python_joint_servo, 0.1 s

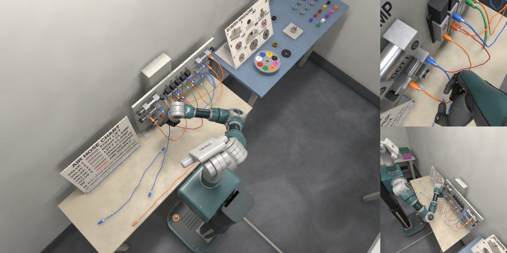R joints 26 44 -31 122 48 -101 139, 467 -142 211, 22 64 -73, 10 -76 -64, 10, tips 17 29 106, 18 65 107, 6 43 73, -10 40 65, -22 39 58. Torso joints 783. Base. Camera -30 269 1702, 23 -31 -92, -73 -68 4
arm.servo_j([0.454, 0.774, -0.546, 2.136, 0.832, -1.766, 2.430])
arm.gripper.move(0.010)
arm.move_thumb(0.017, 0.029, 0.106)
arm.move_index(0.018, 0.065, 0.107)
arm.move_middle(0.006, 0.043, 0.073)
arm.move_ring(-0.010, 0.040, 0.065)
arm.move_little(-0.022, 0.039, 0.058)
torso.move(0.783)
base.move(0.000, 0.000, 0.000)

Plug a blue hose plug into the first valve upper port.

arm.servo_j([0.361, 0.863, -0.552, 2.245, 0.920, -1.690, 2.247])
arm.gripper.move(0.009)
arm.move_index(0.017, 0.065, 0.107)
arm.move_middle(0.006, 0.043, 0.074)
arm.move_ring(-0.010, 0.040, 0.066)
arm.move_little(-0.021, 0.039, 0.059)
